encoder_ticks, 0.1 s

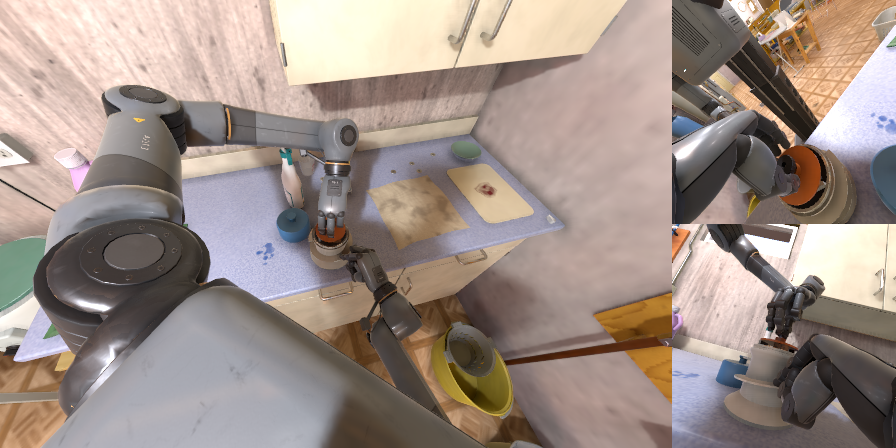R joints -4 14 -55 91 -20 16 45, 392 166 60, 22 81 -54, 52 37 77, 0, tips 24 44 81, 24 50 125, 6 44 75, -13 40 67. L joints 66 74 -84 93 -59 90 51, 414 233 159, -1 0 -100, 91 42 -1, 38, tips 17 -19 123, 26 -74 124, 6 -74 124, -13 -40 66. Torso joints 782. Base. Head 30 54. Camera 113 36 647, 51 29 -81, 50 -87 0
2007,2209,1422,3080,1815,2233,2565,0,24,44,81,24,50,125,6,44,75,-13,40,67,2798,2893,1097,3111,1382,3070,2629,38,17,-19,123,26,-74,124,6,-74,124,-13,-40,66,782,0,0,2048,2389,2662

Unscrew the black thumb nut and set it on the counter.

2007,2208,1421,3073,1814,2231,2562,0,24,44,80,24,44,122,6,43,75,-13,40,67,2771,2933,1109,3132,1422,3005,2711,31,17,-23,123,26,-70,124,6,-69,124,-13,-40,66,781,0,0,2048,2389,2662
